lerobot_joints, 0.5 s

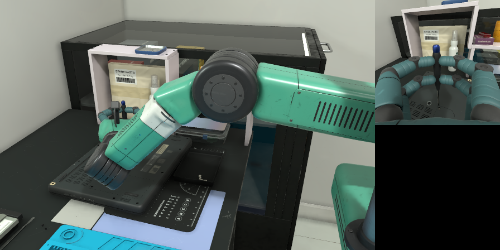R joints -91 75 62 77 -79 48, 289 696 917, 95 31 1, 31 -95 0, 5, tips 19 -11 130, 18 10 130, -18 10 130, -18 -11 130. Torso joints 758. Camera -444 314 1280, 87 24 -44, 27 -96 0
{"j1.pos": -90.9, "j2.pos": 75.2, "j3.pos": 61.7, "j4.pos": 77.1, "j5.pos": -78.8, "j6.pos": 48.4, "grip.pos": 4, "thumb_x.pos": 18.7, "thumb_y.pos": -11.0, "thumb_z.pos": 129.7, "index_x.pos": 18.4, "index_y.pos": 9.8, "index_z.pos": 130.3, "middle_x.pos": -18.4, "middle_y.pos": 10.2, "middle_z.pos": 130.0, "ring_x.pos": -18.4, "ring_y.pos": -11.1, "ring_z.pos": 129.6, "t1.pos": 757.8}

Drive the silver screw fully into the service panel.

{"j1.pos": -82.2, "j2.pos": 63.4, "j3.pos": 95.4, "j4.pos": 33.1, "j5.pos": -72.3, "j6.pos": 78.8, "grip.pos": 0, "thumb_x.pos": 18.6, "thumb_y.pos": -1.0, "thumb_z.pos": 123.6, "index_x.pos": 18.4, "index_y.pos": -9.2, "index_z.pos": 115.3, "middle_x.pos": -18.4, "middle_y.pos": -9.7, "middle_z.pos": 115.0, "ring_x.pos": -18.9, "ring_y.pos": 9.5, "ring_z.pos": 115.1, "t1.pos": 757.8}
